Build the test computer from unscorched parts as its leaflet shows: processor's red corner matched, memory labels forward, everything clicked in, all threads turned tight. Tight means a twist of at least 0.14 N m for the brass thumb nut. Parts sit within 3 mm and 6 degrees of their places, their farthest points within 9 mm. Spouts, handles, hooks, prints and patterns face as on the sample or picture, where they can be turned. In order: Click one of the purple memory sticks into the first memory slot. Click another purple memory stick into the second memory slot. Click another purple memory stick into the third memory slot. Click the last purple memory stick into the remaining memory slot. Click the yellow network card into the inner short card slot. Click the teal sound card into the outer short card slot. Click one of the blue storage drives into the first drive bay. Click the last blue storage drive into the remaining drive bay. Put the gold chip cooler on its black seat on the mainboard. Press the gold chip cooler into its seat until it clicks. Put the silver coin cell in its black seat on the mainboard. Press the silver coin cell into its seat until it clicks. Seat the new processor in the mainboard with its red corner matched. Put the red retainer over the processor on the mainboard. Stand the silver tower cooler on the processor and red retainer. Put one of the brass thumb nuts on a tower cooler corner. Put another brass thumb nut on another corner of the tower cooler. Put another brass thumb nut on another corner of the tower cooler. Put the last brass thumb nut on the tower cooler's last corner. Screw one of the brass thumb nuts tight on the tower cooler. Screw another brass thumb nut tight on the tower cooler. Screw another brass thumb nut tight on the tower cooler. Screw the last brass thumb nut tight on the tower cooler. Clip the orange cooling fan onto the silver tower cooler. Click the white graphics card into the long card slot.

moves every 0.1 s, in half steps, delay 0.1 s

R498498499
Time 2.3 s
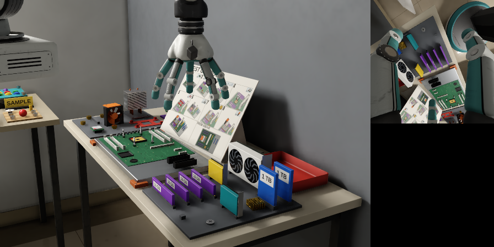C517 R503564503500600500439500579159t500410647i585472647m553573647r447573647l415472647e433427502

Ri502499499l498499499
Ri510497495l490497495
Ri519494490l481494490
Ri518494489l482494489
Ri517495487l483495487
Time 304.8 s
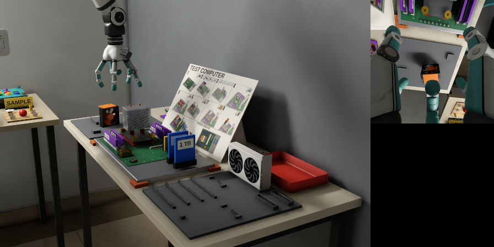C517 R427592674501600499403501525102t500406645i588471645m536549647r513483593l442481646e380449630

R456564569502488501500
R472580545
R484588524502496501500
R493588508
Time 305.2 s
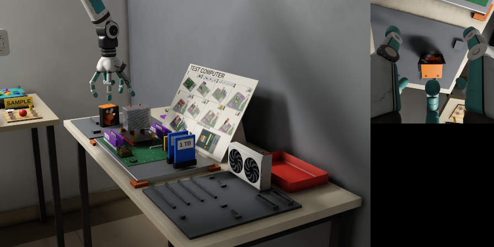C517 R420609685500600499402500519102t500406645i588471645m536549647r513483593l442481646e381463641

R496582499
R499564497
R499544497
R499520497
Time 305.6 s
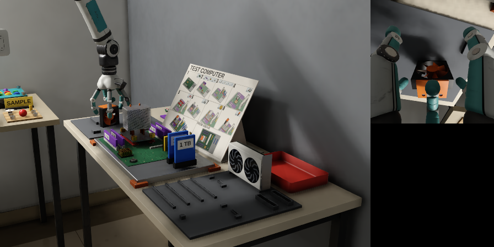C517 R420624686500600500402500519102t500406645i588471645m536549647r513483593l442481646e384474645

R500504496
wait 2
R501498498
hold
R501500498
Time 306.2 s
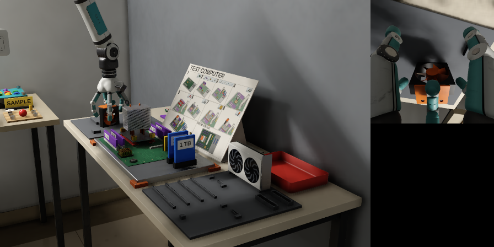C517 R420625686500600500402500519102t500406645i588471645m536549647r513483593l442481646e385475646

R501504498
R501506498
R501508498
R501506498
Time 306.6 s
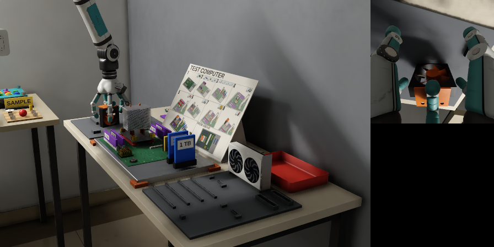C517 R420626686500600500402500519102t500406645i588471645m536549647r513483593l442481646e385476646

R499502497r499500502
Rr498500505
Rr497501507
Rr497501509
Rm489485500r497502510l517506501
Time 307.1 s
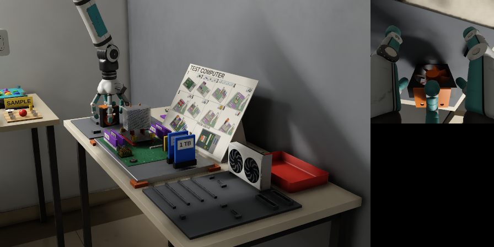C517 R420626686500600500402500519102t500406645i588471645m536549647r512482592l442481646e385476646

hold
Rm489485500r497503509l517506500
R501504498498502499500m491488499r497503508l514505499
Rm488485497r497504506l519506497
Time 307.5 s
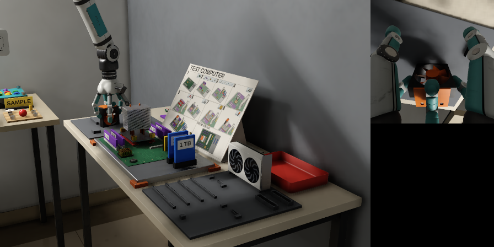C517 R420626686500600500402500520094t500406645i588471645m528539648r512483594l454485648e385476646

Rr497503505l518506497
Rr498503504
hold
Rr500501504
Rr501500505
hold
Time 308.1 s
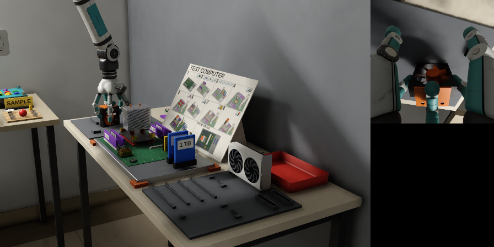C517 R420626686500600500402500520093t500406645i588471645m529537649r512484593l456484649e385476646

hold
R498488495
R500470494500504500500
R508452486500528500500r499500498
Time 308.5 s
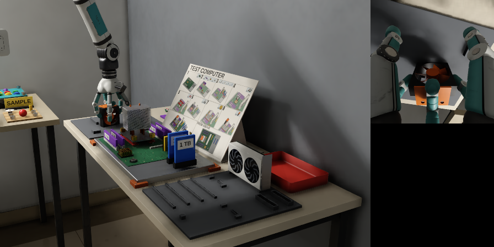C517 R420625686500600499402500520093t500406645i588471645m530537649r513483595l457483649e385475646

R513448471500554500500r499501496
R521458463500572500500r499501495
R524474460500584500500r500500498l515509496
R525482458500588500500r500500501
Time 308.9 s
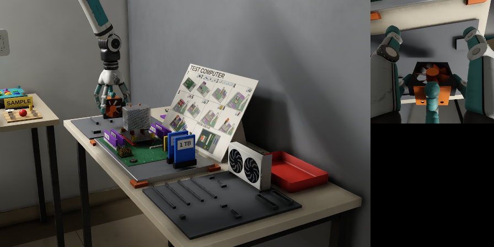C517 R424615679500600500426500567092t500406645i588471645m530536649r512484590l457483649e386466640

R525484458500588500500r500500502
R523484457500590500500
R523484457500590500500
R525484458501588498500
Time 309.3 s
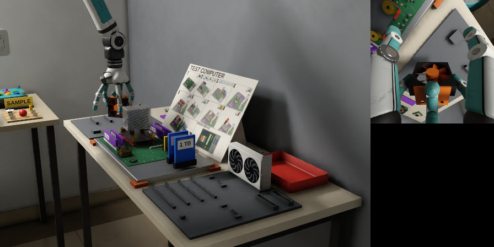C517 R430612670500600500486500599092t500406645i588471645m530536649r512483592l457483649e388463634

R525484458501588498500
R525484458500588500500
R525484458500588500500
R523484457500588500500
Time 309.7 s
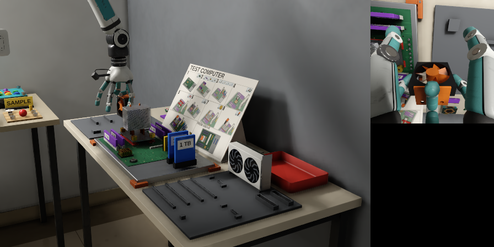C517 R435609661500600500551500586092t500406645i588471645m530536649r512483592l457483649e391460628

R523484457500588500500
R524484460500588500500
R524484460501590498500
R525484458499590497500
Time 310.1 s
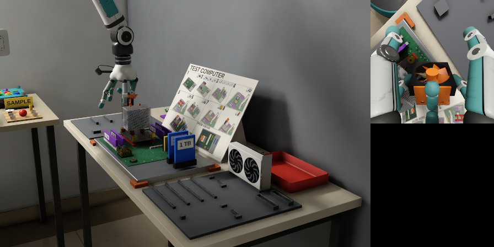C517 R441605652501600500594500534092t500406645i588471645m530536649r512483592l457483649e393457623

R525484458498588499500
R522486459500584500500
R521492463501578498500
R514504475501554498500
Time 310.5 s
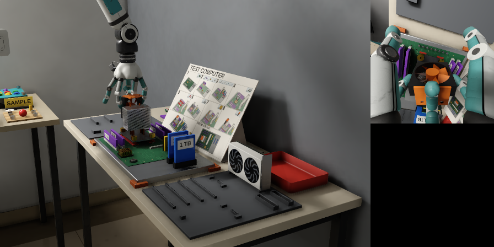C517 R446603644500600499597499477092t500406645i588471645m530536649r512483592l457483649e394456618

R506514485500528500500
R500512494
R499504497500502500500
hold
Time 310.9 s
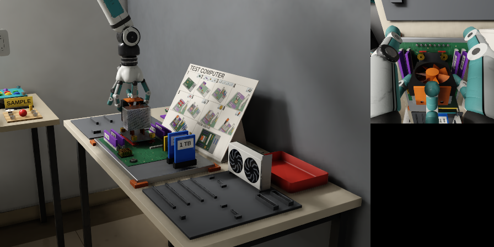C517 R447606642500600499591499458092t500406645i588471645m530536649r512483592l457483649e396458617

hold
R501502496498500499500
R502508494496500499500
R500514496
R499518497
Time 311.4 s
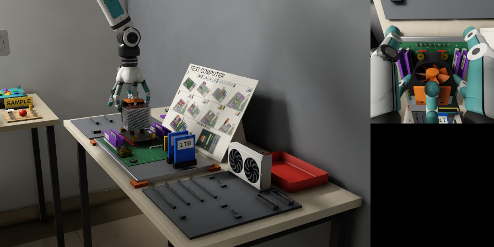C517 R447607641501600497591498458092t500406645i588471645m530536649r512483592l457483649e397459617

R498518499
R498518499
R499520497
R498526499r501500502
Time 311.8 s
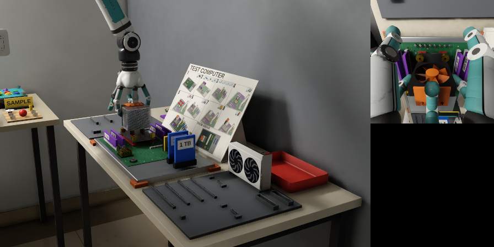C517 R448610641501600497591498458092t500406645i588471645m529536649r512483591l456483649e398461618

R498534499500500500500r501500505
R496538499r501501510
R496536500r500503513
Rr498506518
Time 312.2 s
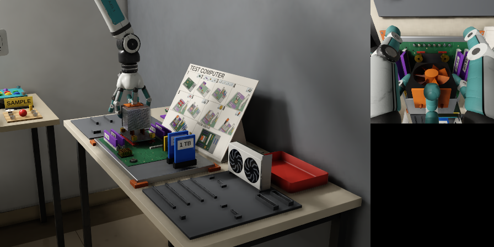C517 R448612641502600498591497458093t500406645i588471645m530534648r514481585l457481648e399463618

Rr498507520
hold
Rm504507500r498503510l493498500
Rm514518500r497504516l478492500
Rm515520500r496506519l477492499
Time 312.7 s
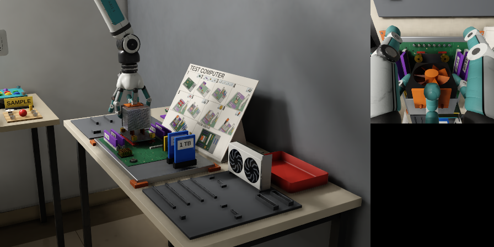C517 R448612641502600498591497458093t500406645i588471645m530535648r513481586l455481648e399463618

Rm512515499r497506520l482494498
Rm501502500r499507520l499500500
Rm497496500r500508520l506502501
Rm496494500r501509519l508503501
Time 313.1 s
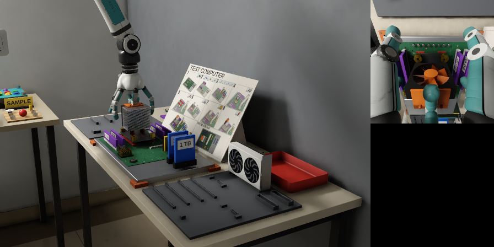C517 R448612641502600498591497458108t500406645i588471645m543552648r513481584l435474648e399463618

Rm497496500r501509519
Rl503501500
Rr499508519
Rr498507520
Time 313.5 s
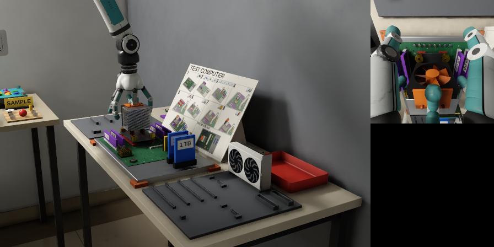C517 R448612640503600498591497458104t500406645i588471645m540547648r514482584l442476648e399463618

Rr496506520
Rr495505520
R497526503
R495500502
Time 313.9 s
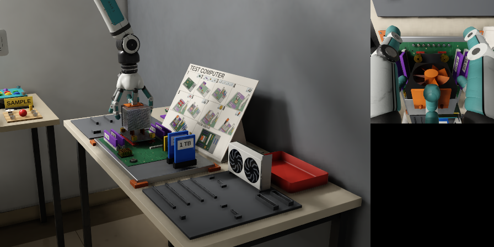C517 R448612641502600498591497458104t500406645i588471645m540547648r513481585l442476648e399463618

R493468502
R496442499r497507519
R497428497m499500500r500503507l500501500
R497440497m499502499r502498494l499502499
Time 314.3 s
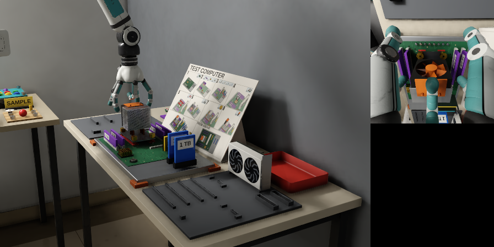C517 R448601642502600497591497458099t500406645i588471645m540547648r510488606l442476648e394455616

R497462497m498503499r502496489l498503499
R501482498r502496490l498503499
Rm499502499r501498494
Rl499501499
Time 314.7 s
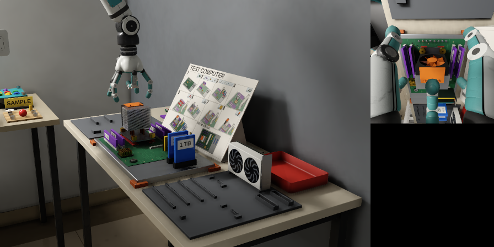C517 R447596641501600497591498458103t500406645i588471645m537550647r512484595l440480647e392451615

hold
R499496497t500506501i525492484m499499500r494508522l476493498
R503488493500498500500t500510501m497496500r468543553l447483482
R514482482500492500500t500511501m495494500
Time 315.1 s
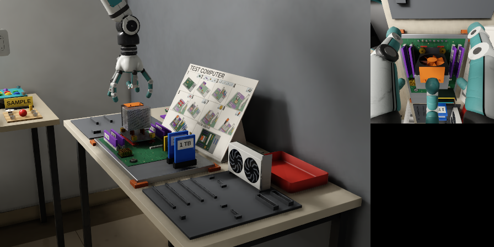C517 R448596641501600497591498458097t500409646i602467638m537550647r510487607l426476647e392451615

R535488460502482501500t500511500m494492500
R554500437502472501500t500510500m493491500
R570510420502466501500t500510500m493491500
R577512412500462500500t500510500m493491500
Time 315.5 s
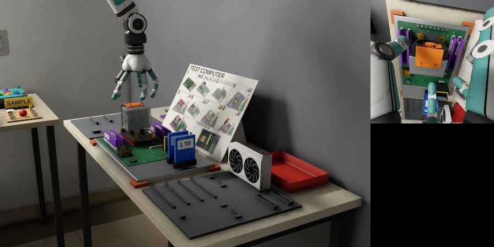C517 R459595629501600499597499477088t500426647i612464630m529539647r481526647l388463629e397453607

R578512410500460500500t500511500m493490500
R580512411500460500500t500511500m493490500
R580512411500460500500t500511500m497496500
R577512412500460500500t500511500m497496500
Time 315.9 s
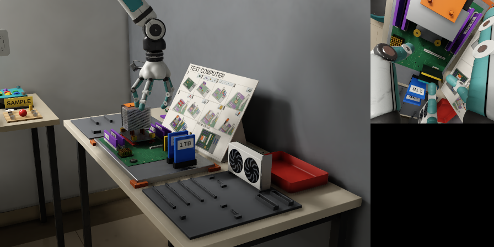C517 R477598609500600499600500508070t500440647i612464630m521529647r481526647l387463629e406462596

R577512412500460500500t500511500
R577512412500460500500t500511500
R572512421501464498500t500510500
R561510431501468498500t500510500
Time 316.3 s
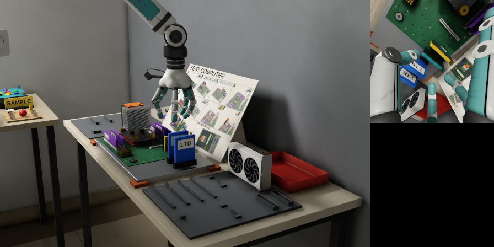C517 R494601590500600500593500537059t500454647i612464630m520527647r481526647l387463629e413476586

R542506452500478500500t500511500
R524502471498486499500t500505500
R510498487t500510496i499500500m494492496r506493496l502501502
Rt500502500i501500499m500500499r500501500l499500500
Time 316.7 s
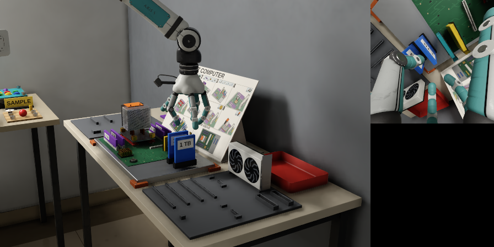C517 R501602582500600500588500548049t500464646i611464631m518525646r482525646l388463629e415484582

Rt500501500m499500500r501500500
Rt500511496i501500499m495493497r505493497l503501503
Rt500522490i497501502m489485492r511484492l506502505
R497498501t500498502i503499497m503504502r497504502l500500499
